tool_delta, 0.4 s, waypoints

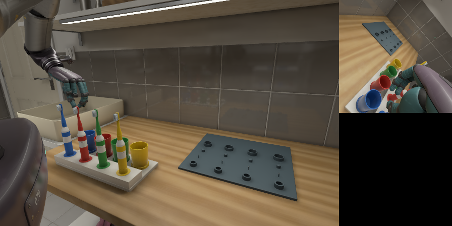R -329 160 661, 8 99 -13, 95 -11 -30, 19, tips 15 30 124, 23 63 125, 6 63 125, -10 40 66, -21 39 60. Base. Camera 351, -1 29 96, 100 3 0

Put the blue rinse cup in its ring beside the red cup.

done
